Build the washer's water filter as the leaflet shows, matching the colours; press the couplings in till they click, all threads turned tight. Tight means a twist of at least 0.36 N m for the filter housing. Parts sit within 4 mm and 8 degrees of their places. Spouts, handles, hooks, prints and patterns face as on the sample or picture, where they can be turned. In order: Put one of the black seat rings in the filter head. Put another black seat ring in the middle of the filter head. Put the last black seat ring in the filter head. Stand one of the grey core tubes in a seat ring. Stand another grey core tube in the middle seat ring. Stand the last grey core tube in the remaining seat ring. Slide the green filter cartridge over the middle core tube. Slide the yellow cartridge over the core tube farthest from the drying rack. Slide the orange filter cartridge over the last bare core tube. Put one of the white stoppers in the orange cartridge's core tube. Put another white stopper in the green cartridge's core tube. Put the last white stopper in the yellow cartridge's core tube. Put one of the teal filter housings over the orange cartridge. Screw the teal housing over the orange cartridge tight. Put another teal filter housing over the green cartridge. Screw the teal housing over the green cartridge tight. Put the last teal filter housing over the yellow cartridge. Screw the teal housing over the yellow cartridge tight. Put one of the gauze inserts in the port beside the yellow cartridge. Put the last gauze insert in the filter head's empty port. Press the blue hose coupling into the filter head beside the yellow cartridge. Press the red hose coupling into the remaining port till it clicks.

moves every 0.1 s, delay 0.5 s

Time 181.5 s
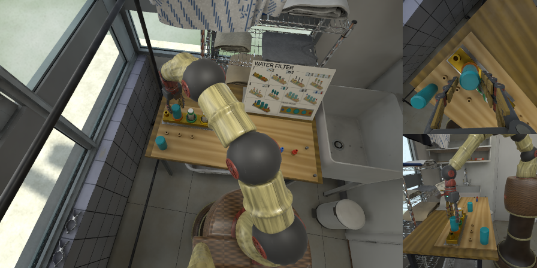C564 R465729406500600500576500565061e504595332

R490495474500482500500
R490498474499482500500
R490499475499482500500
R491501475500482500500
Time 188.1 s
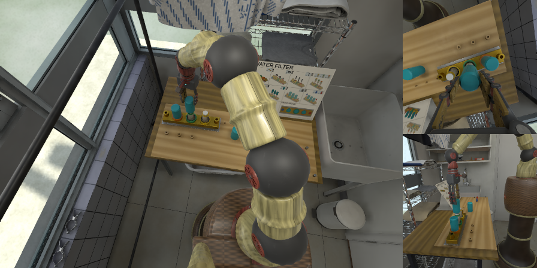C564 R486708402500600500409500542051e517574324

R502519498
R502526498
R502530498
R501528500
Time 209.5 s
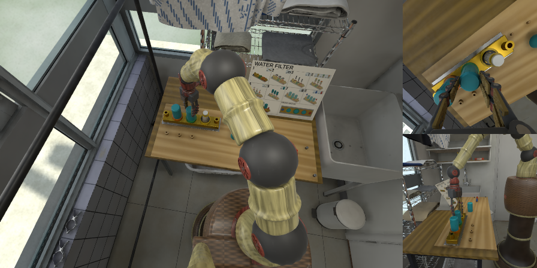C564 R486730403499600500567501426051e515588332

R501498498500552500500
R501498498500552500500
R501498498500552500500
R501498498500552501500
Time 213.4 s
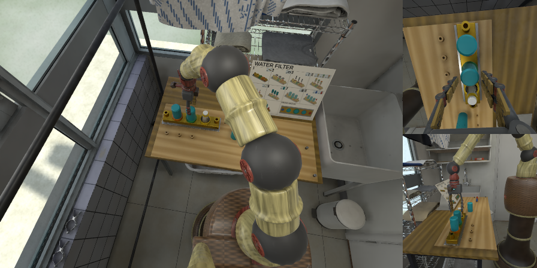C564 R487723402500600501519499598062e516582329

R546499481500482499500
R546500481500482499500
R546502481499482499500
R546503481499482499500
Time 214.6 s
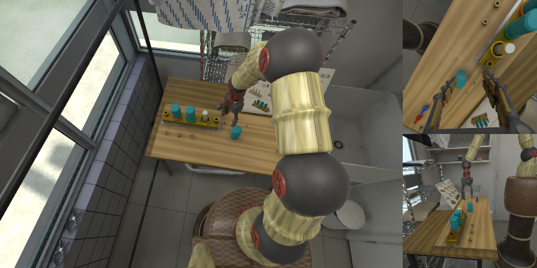C564 R541721381499600500449499586068e545566320

R501503499500500500500
hold
hold
R500502499
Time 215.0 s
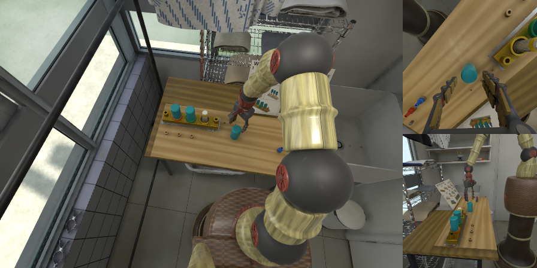C564 R551730377499600500438499578068e550571323

R500507500
R500513499
R501516499
R501514499
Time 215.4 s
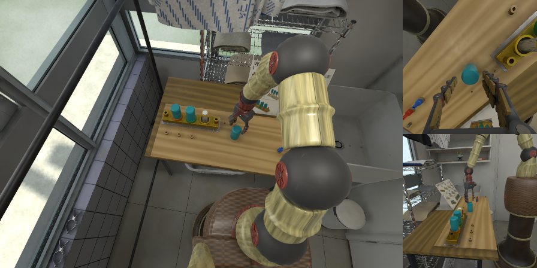C564 R552733376500600500438500578068e551573324

R501510499501500500460
R501504499501500500460
R501501498500500500460
hold
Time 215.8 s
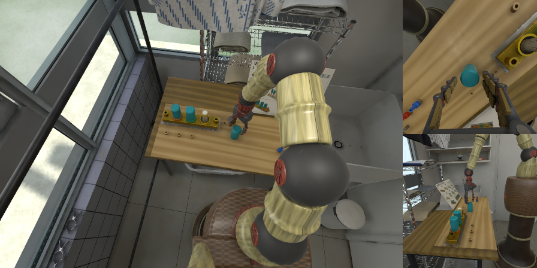C564 R552737377500600500438500578068e551575326

R501499499500500500460
R501498499500500500460
R501498499500500500460
R501498499500500500490
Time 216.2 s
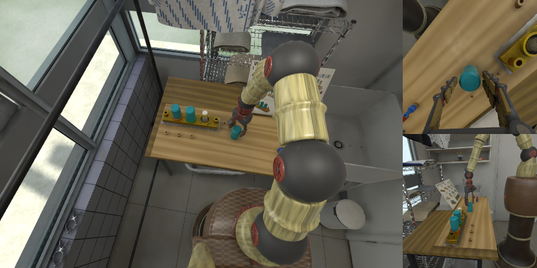C564 R552742376500600500438500578067e551579328

R500498499500500500490
R500498499500500500490
hold
hold
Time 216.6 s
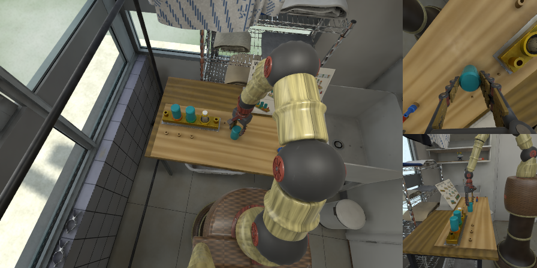C564 R552742376500600500438500578052e551579329

R501493499
R500486499
R496476502501498500500
R491468505500495500500
R481463509500490500500
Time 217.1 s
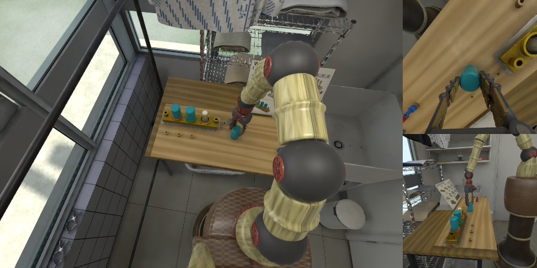C564 R552742376500600500438500578051e551579329

R472462513500486501500
R466464517500484501500
R464467518499483500500
R463470519500482500500
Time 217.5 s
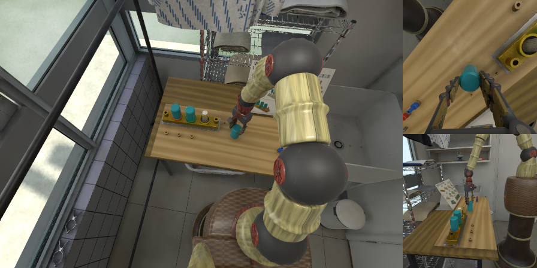C564 R551737377500600500437500577051e550575326

R462473519500482501500
R462475518500482501500
R463477519500482501500
R465482517500484501500
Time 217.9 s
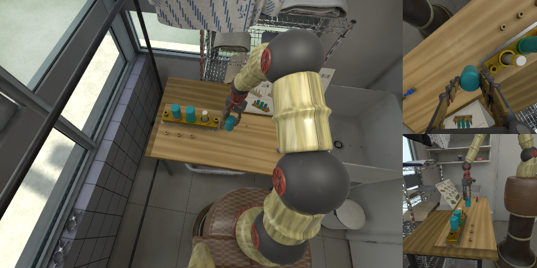C564 R539721383500600501423500564051e544567321

R469488515501487501500
R477497511501491501500
R485504507500495501500
R493508503
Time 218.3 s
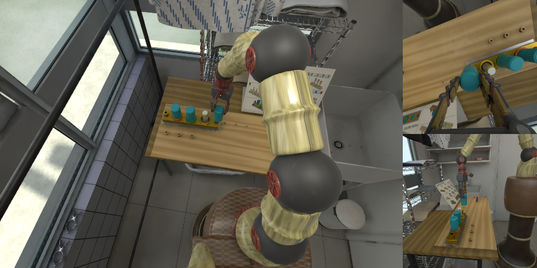C564 R523710391500600500409500541051e536564320

R499506500501500500500
R501502499
R501499498
hold
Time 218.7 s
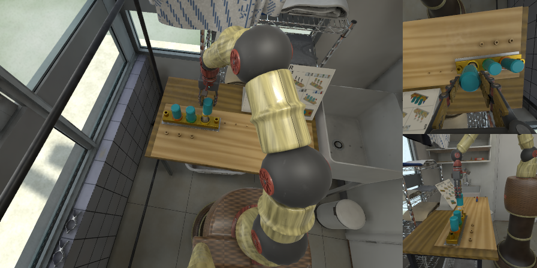C564 R509705398500600500402500521051e530566321

hold
R501503499
R501509499
R502519499
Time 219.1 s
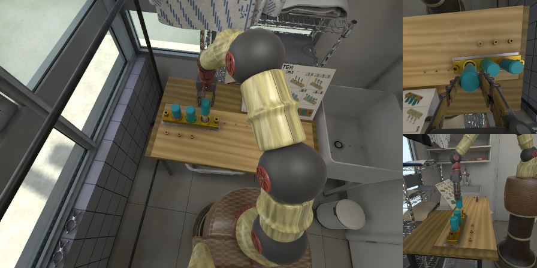C564 R507708399500600500402500520051e528568323

R502527499
R501531499
R501529499
R501522499
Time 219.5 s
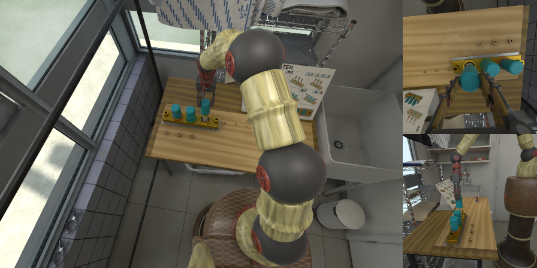C564 R507709399500600500402500520051e528569324

R501515498
R501509498
R501506497500504500504
R501502499500523500500
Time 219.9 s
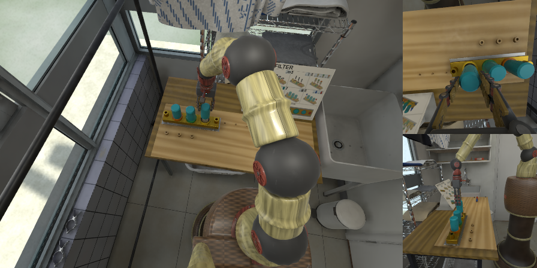C564 R507721399500600500402500520051e527576328

R501500498500543500500
R501500498500553501500
R501500498500555501500
R501500498500555501500
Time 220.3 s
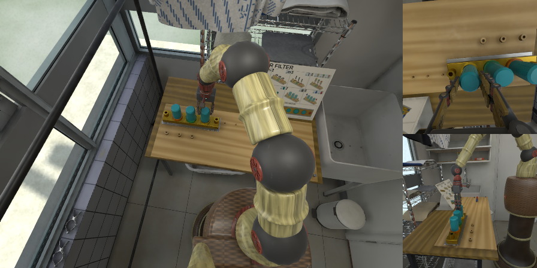C564 R507729399500600500402500520051e526582331

R500500498500555501500
R500500498500555500500
R500500498500554500500
R501500498500554501500
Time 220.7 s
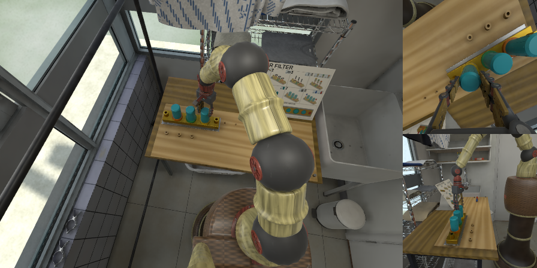C564 R507730399500600500426500568051e526582331

R501500498500555501500
R501500498500555500500
R500500498500551500510
R500500498500532500500
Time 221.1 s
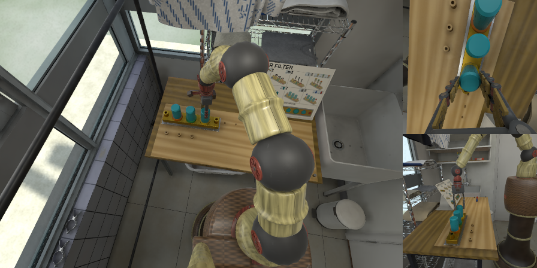C564 R507730399500600501500499600051e526582331

R501500498500512500500
hold
hold
hold
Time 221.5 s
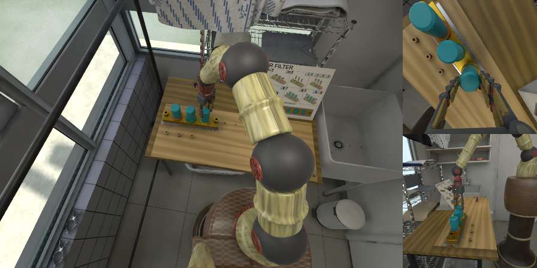C564 R507730399499600501573500568051e526582331

hold
hold
hold
R500498499500478500500
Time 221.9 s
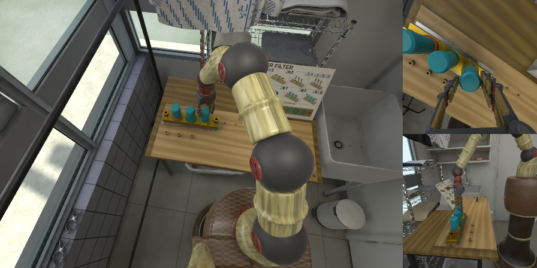C564 R507731399500600501590500545060e526582331

R500498499500456500500
R501497499500449500500
R502497499500449500500
R501498499500448500500
R501498499500448500500
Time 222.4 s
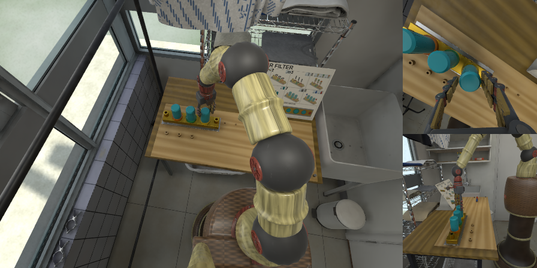C564 R507731399500600501589500545061e526582331

R501498499500448500500
R501498499500448500500
R501498499500448500500
R501497499500448500500
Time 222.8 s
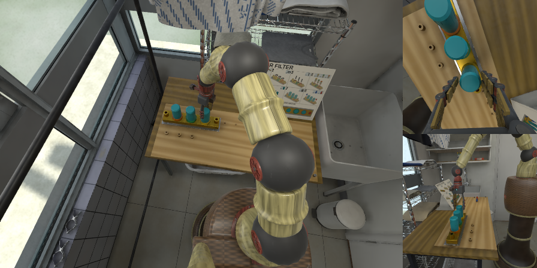C564 R507730399499600501538499592061e526582331

R501497499501449500500
R501498499501449500500
R501498498500448500500
R501498499500448500500
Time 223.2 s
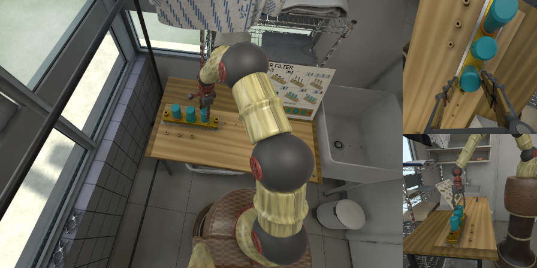C564 R507730399499600500461500592061e526582331

R501498500500448500500
R501498499500449500500
R501498499500449500500
R501498499501448500500
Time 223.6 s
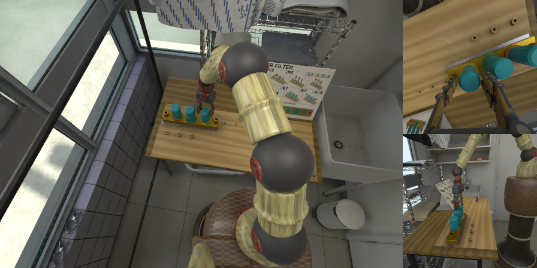C564 R507730399500600501408499538061e526582331

R501498499501448500500
R501497498500448500500
R501497499500448500500
R501498499500449500500
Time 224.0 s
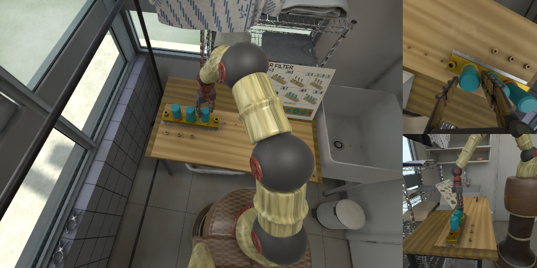C564 R507730399500600500408500461061e526582331

R501498499500449500500
R501498499501448500500
R501498499501448500500
R501498498500448500500
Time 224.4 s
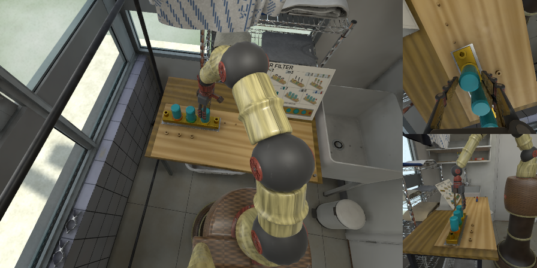C564 R507730399500600500463500407061e526582331

R501498499500448500500
R501498499500449500484
R501498499500449500500
R501497499500452500500
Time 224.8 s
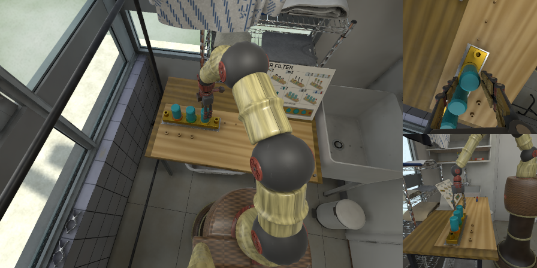C564 R507730399500600501539501408061e526582331

R501497499500470500500
R501498499500493500500
R501499498500520500500
R501499498500542501500
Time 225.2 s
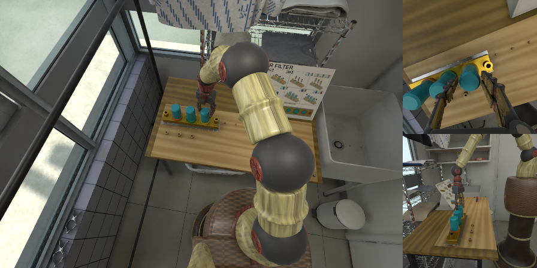C564 R507730399500600500593500463061e526582331

R501499498500551500500
R501499498500552500500
R501499498500552501500
R501499498500552500500
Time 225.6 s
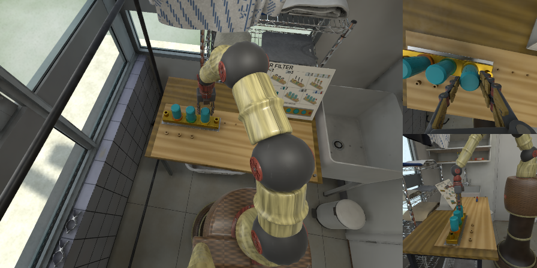C564 R507729399500600500600500506052e526582331

R501499498500552500500
R501499498500552501500
R501499498500552501500
R501499498500552501500
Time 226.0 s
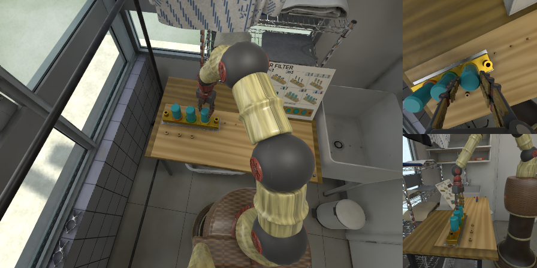C564 R507729399500600501581500441051e526582331

R501499498500551500500
R501499498500551500500
R501499498500552500500
R501499498500552500500
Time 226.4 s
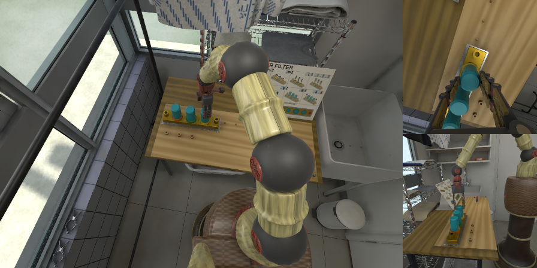C564 R507729399500600500515500401051e526582331

R501499498500552500500
R501499498500552500500
R501499498500552500500
R501499498500552500500
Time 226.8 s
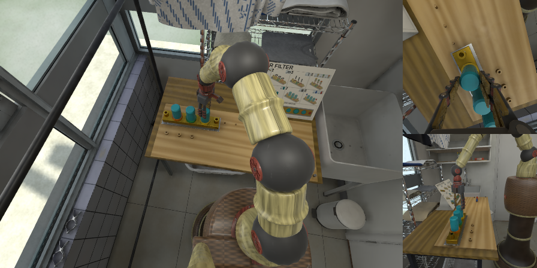C564 R507730399500600500441500419051e526582331

R501499499500552500500
R501499499500552500500
R501499499500552500500
R501499499500551500500
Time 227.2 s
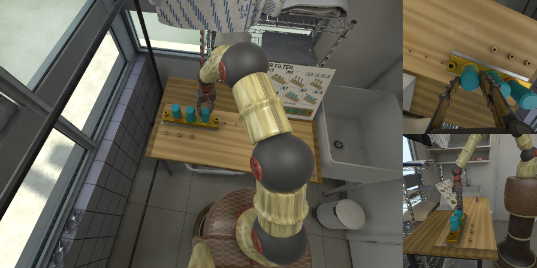C564 R507730399500600500401500485051e526582331

R501499499500551500500
R501499499500552500500
R501499499500552500500
R501499499500552500500
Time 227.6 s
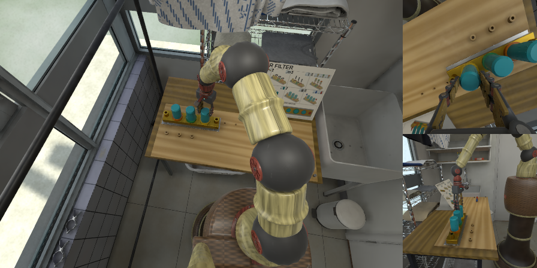C564 R507730399500600500420500560051e526582331

R501499499500552500500
R501499499500552500500
R501499499500552500500
R501499499500548500510
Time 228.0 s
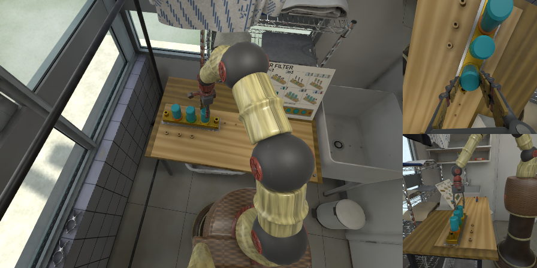C564 R507730399500600500485500599051e526582331

R501499499500530500500
hold
hold
hold
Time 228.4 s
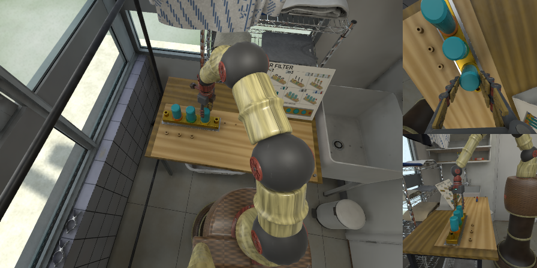C564 R507730399500600500560500580051e526582331

R501498499
hold
hold
hold
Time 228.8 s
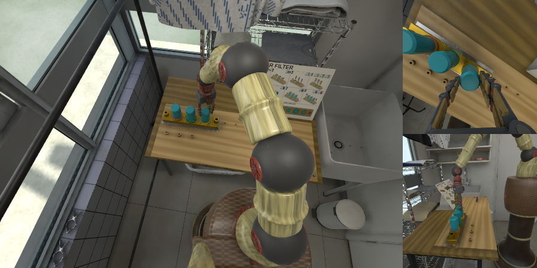C564 R507730399500600500590500544051e526582331

hold
R501498499500479500500
R501498499500457500500
R501498499501448500500
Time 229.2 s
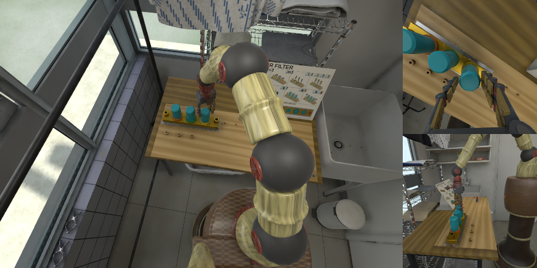C564 R507730399500600500589500545061e526582331

R501498499501448500500
R501498499500448500500
R501498499499448500500
R501498499500449500500
R501498499500449500500
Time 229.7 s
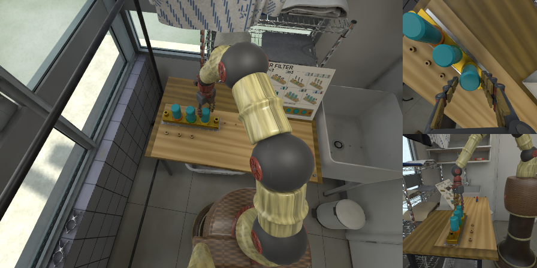C564 R507730399500600500571500571061e526582331

R501498498500448500500
R501498499500448500500
R501498499500449500500
R501498499500449500500
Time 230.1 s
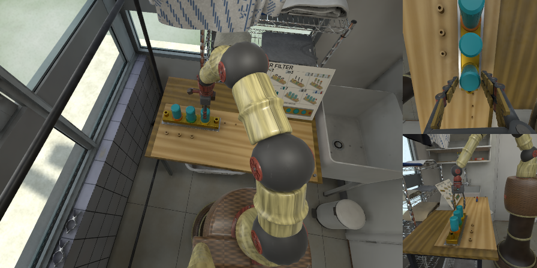C564 R507730399500600500499500600061e526582331

R501498499500448500500
R501498499500448500500
R501498499500448500500
R501498499500448500500
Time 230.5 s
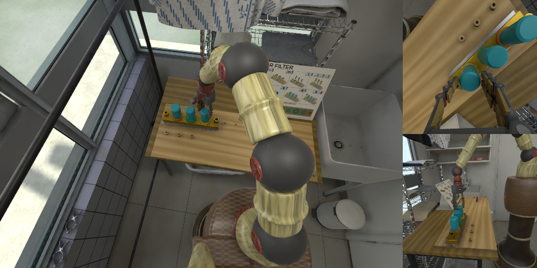C564 R507730399500600501429500570061e526582331

R501498499500449500500
R501499499500449500500
R501499499500448500500
R501498499500448500500
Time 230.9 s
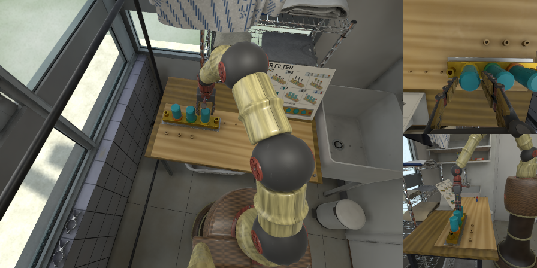C564 R507730399500600500400500500061e526582331

R501497499501448500500
R501498498501448501500
R501498498500449500500
R501498499500449500500
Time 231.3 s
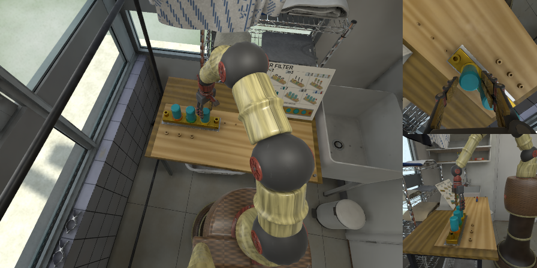C564 R507730399500600500429500429061e526582331

R501498499500448500500
R501499499500448500500
R501498499500448500500
R501498499501449500484
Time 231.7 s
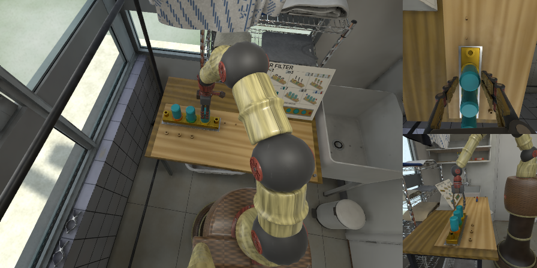C564 R507730399500600501501501400061e526582331

R501498499501449500500
R501498498500452500500
R501498499500470500500
R501498499500493500500
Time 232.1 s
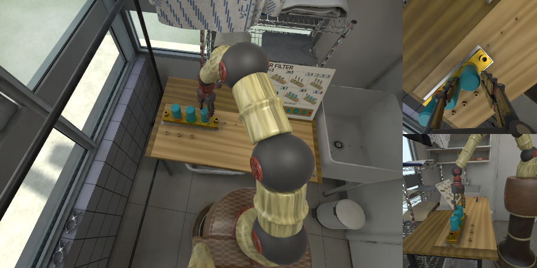C564 R507730399500600500571500430061e526582331

R501498499500520500500
R501498499500542500500
R501498499500551500500
R501498498500552500500
